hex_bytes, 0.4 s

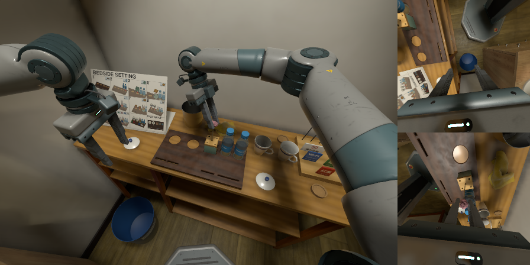R 62 463 468, 34 90 -27, 63 0 78, 25. L -241 378 269, 0 100 0, -30 0 -96, 68. Base. Camera 655, 0 74 67, 100 0 0

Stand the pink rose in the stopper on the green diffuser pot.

8347FE865800800800D09800800800800800800788800800800
